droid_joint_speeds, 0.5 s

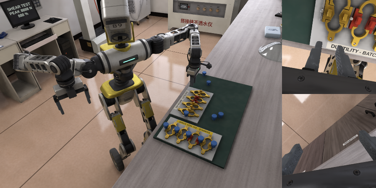R joints 12 115 13 117 -56 100 -149, 292 -362 297, 0 0 -100, 0 100 0, 110. L joints 91 98 -93 138 -92 88 68, 261 351 94, 0 0 -100, 47 -88 0, 27. Torso joints 361. Base. Camera 1038 -405 881, -70 34 -63, 50 86 -8

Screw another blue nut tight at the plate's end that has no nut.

[-0.01, 0.01, 0.01, -0.02, 0.01, 0.00, -0.01, 0.00, 0.04, 0.01, -0.02, 0.01, 0.01, 0.02, 0.00, 0.75, -0.005, 0.000, 0.000, 0.366]
